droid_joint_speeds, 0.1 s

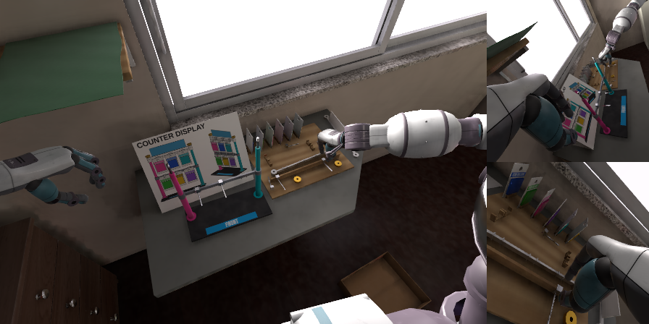R joints 107 49 -100 112 36 -65 70, 744 -166 67, 6 -12 -99, 99 13 4, 12, tips 22 36 153, 23 81 155, 9 54 92. L joints 119 104 -73 105 128 -71 -45, 508 584 419, 15 -14 -98, -69 70 -21, 24, tips 21 -35 153, 30 -80 155, 6 -80 155. Torso joints 428. Base. Camera 132 279 865, 63 -9 -77, -21 -98 -5

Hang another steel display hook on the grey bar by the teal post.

[-0.07, -0.02, 0.00, -0.04, -0.07, 0.03, 0.03, 0.90, 0.000, 0.000, 0.000, 0.000, 0.000, 0.000, 0.000, 0.000, 0.000, 0.00, 0.01, 0.00, 0.01, 0.00, 0.00, 0.00, 0.79, 0.000, 0.000, 0.000, 0.000, 0.000, 0.000, 0.000, 0.000, 0.000, 0.000, 0.000, 0.000, 0.00]
